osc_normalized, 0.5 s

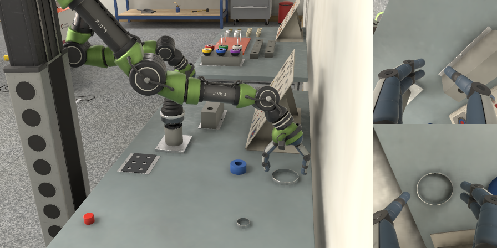R 691 -171 41, 0 0 -100, -97 24 0, 93, tips 0 -56 146, 12 54 146, -12 55 147. L 344 259 101, 0 0 -100, 90 45 0, 36, tips 0 27 145, 12 -26 147, -12 -26 147. Base. Camera 523 -1303 706, -11 91 -41, 99 9 -5

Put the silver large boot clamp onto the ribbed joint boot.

[0.007, 0.015, -0.114, 0.000, 0.000, 0.000, -0.49, 0.000, 0.000, 0.000, 0.000, 0.000, 0.000, 0.000, 0.000, 0.000, 0.000, 0.000, 0.000, 0.000, 0.000, 0.000, 0.44, 0.000, 0.000, 0.000, 0.000, 0.000, 0.000, 0.000, 0.000, 0.000, 0.000, 0.000, 0.000]
